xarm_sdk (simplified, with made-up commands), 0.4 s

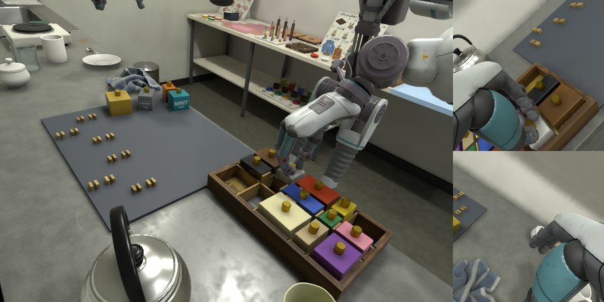R 591 -572 1163, 0 0 -100, 100 0 0, 119, tips 21 -14 152, 30 130 154, 6 130 155. L 564 214 979, -1 -1 -100, -96 28 0, 6, tips 22 -45 153, 34 -71 154, 9 -71 155. Base. Camera 1029 478 1339, -57 -59 -56, -76 64 10
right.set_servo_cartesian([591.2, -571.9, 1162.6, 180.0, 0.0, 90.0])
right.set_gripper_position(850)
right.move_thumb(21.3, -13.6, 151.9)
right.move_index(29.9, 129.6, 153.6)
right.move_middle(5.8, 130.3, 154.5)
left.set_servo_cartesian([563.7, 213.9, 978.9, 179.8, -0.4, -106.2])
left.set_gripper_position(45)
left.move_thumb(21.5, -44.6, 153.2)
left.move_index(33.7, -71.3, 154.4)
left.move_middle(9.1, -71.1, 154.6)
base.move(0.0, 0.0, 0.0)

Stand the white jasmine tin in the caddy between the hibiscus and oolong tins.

right.set_servo_cartesian([590.9, -571.9, 1162.7, 180.0, 0.0, 90.0])
right.move_thumb(21.2, -13.5, 151.9)
left.set_servo_cartesian([563.4, 214.1, 979.2, 179.8, -0.4, -106.2])
left.set_gripper_position(36)
left.move_thumb(21.5, -44.1, 152.8)
left.move_index(33.8, -71.4, 154.5)
left.move_middle(9.2, -71.3, 154.8)
base.move(0.0, -0.1, 0.0)
